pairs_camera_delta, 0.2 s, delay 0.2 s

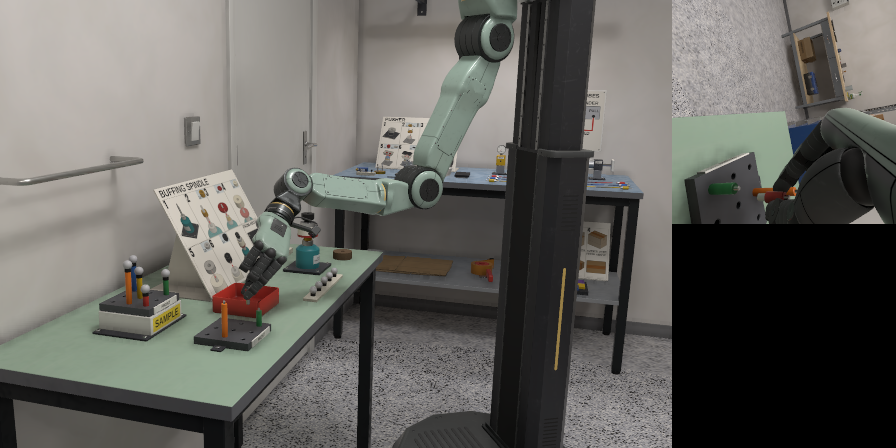R -181 136 1399, -55 83 0, 22 14 -97, 0, tips 19 41 149, 22 68 151, 8 53 79, -13 50 69. Base. Camera 523, 2 -98 -21

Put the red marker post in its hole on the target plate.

position x=-3 y=+49 z=-55 rotation rx=-0.6 ry=-6.0 rz=-1.3 thumb thumb_x=+1 thumb_y=+7 thumb_z=-2 index index_x=+1 index_y=-6 index_z=-2 middle middle_x=+0 middle_y=-1 middle_z=+1 ring ring_x=+0 ring_y=+0 ring_z=+1 | base forward=+0 left=+0 turn_left=+0.0
